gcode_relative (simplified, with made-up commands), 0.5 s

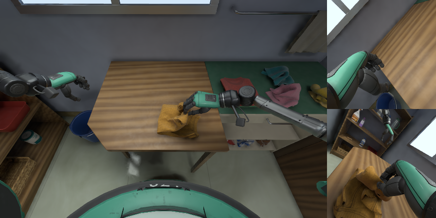R 412 -109 884, 7 44 -90, 16 88 44, 0, tips 16 44 122, 16 61 126, 4 56 125, -13 51 121, -28 53 109. L 475 349 943, 16 -6 -98, -93 33 -18, 44, tips 15 -17 124, 21 -76 125, 4 -77 126, -13 -77 122, -27 -79 110. Base. Head 0 52. Camera 99 0 1361, 57 0 -82, 0 -100 0

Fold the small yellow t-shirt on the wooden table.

T1 G91 G1 X-3.3 Y-18.2 Z-38.5 A3.1 B-0.6 C0.0 S0.0
T2 G91 G1 X0.0 Y0.0 Z0.0 A0.0 B0.0 C0.0 S44.5
